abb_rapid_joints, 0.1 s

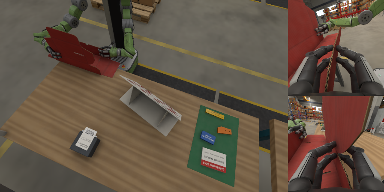R joints 15 28 17 55 120 -108 39, 666 -98 888, 29 95 -7, 95 -29 9, 0, tips 19 -4 145, 18 8 147, -18 10 144, -18 -4 145. L joints 27 -20 78 36 135 -137 37, 489 141 857, 18 -97 -13, -95 -14 -27, 2, tips 18 6 146, 18 -12 147, -18 -11 147, -18 7 145. Torso joints 542. Base. Camera 1162 740 1716, -43 -12 -89, -36 93 4
T_ROB_R: MoveAbsJ [15.3,27.8,17.0,55.3,120.5,-108.0,39.5], vmax, fine, tool0;
T_ROB_R: g_MoveTo 0.0;
T_ROB_R: Set_thumb [18.6,-4.1,144.9];
T_ROB_R: Set_index [18.4,7.9,146.6];
T_ROB_R: Set_middle [-18.4,9.5,143.7];
T_ROB_R: Set_ring [-18.4,-4.4,145.4];
T_ROB_L: MoveAbsJ [27.5,-20.5,77.8,35.5,134.6,-136.9,36.6], vmax, fine, tool0;
T_ROB_L: g_MoveTo 1.8;
T_ROB_L: Set_thumb [18.2,5.8,146.0];
T_ROB_L: Set_index [18.4,-12.0,146.9];
T_ROB_L: Set_middle [-18.4,-10.6,146.7];
T_ROB_L: Set_ring [-18.4,7.1,145.3];
Set_torso [541.9];
Set_base [0.0,0.0,0.0];

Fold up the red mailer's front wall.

T_ROB_R: MoveAbsJ [15.1,27.4,17.5,56.0,118.8,-107.8,39.9], vmax, fine, tool0;
T_ROB_R: Set_thumb [18.4,11.6,136.9];
T_ROB_R: Set_index [18.4,-34.0,114.7];
T_ROB_R: Set_middle [-18.4,-18.2,123.7];
T_ROB_R: Set_ring [-17.4,20.0,131.0];
T_ROB_L: MoveAbsJ [27.3,-20.3,77.6,35.4,134.5,-136.8,36.6], vmax, fine, tool0;
T_ROB_L: g_MoveTo 20.2;
T_ROB_L: Set_thumb [18.2,19.9,146.0];
T_ROB_L: Set_index [18.4,-22.0,146.9];
T_ROB_L: Set_middle [-18.4,-20.6,146.7];
T_ROB_L: Set_ring [-18.4,19.1,146.3];
Set_base [0.1,0.0,0.0];
